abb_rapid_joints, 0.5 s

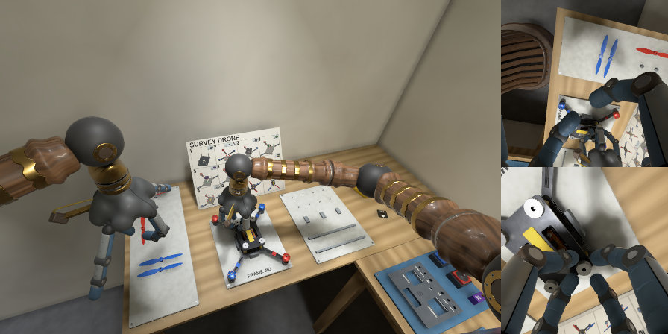R joints 27 64 -90 102 64 -95 63, 614 4 88, 1 0 -100, 98 19 1, 30, tips 0 -25 179, 25 0 178, 0 25 179, -25 0 179. L joints 70 93 -83 134 97 -93 -58, 495 293 320, 0 0 -100, 54 84 0, 24, tips 0 22 163, 145 0 159, 0 -22 163, -146 0 158. Torso joints 431. Base. Camera 116 170 852, 68 -28 -68, -33 -94 6
T_ROB_R: MoveAbsJ [26.6,63.9,-90.0,101.8,63.7,-95.2,63.0], vmax, fine, tool0;
T_ROB_R: g_MoveTo 30.2;
T_ROB_R: Set_thumb [0.0,-24.8,179.1];
T_ROB_R: Set_index [25.1,-0.3,178.5];
T_ROB_R: Set_middle [-0.4,25.0,178.5];
T_ROB_R: Set_ring [-24.8,-0.2,178.8];
T_ROB_L: MoveAbsJ [69.5,93.3,-83.2,133.7,96.9,-92.8,-58.3], vmax, fine, tool0;
T_ROB_L: g_MoveTo 23.9;
T_ROB_L: Set_thumb [0.0,21.8,163.0];
T_ROB_L: Set_index [145.0,0.1,158.5];
T_ROB_L: Set_middle [0.0,-21.8,162.8];
T_ROB_L: Set_ring [-145.8,0.0,157.7];
Set_torso [430.6];
Set_base [0.0,0.0,0.0];

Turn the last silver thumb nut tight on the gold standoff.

T_ROB_R: MoveAbsJ [26.1,70.3,-95.3,101.5,69.5,-89.1,9.7], vmax, fine, tool0;
T_ROB_R: g_MoveTo 29.9;
T_ROB_R: Set_thumb [0.0,-24.9,179.3];
T_ROB_R: Set_index [25.2,-0.3,178.4];
T_ROB_R: Set_middle [-0.5,25.4,178.5];
T_ROB_R: Set_ring [-24.3,-0.2,178.9];
T_ROB_L: MoveAbsJ [69.5,93.3,-83.0,133.7,97.0,-92.9,-58.3], vmax, fine, tool0;
T_ROB_L: Set_thumb [0.0,22.6,163.1];
T_ROB_L: Set_index [145.8,-0.7,157.5];
T_ROB_L: Set_middle [0.0,-21.1,163.1];
T_ROB_L: Set_ring [-145.7,0.0,157.8];
Set_torso [429.8];
Set_base [0.0,0.1,0.0];
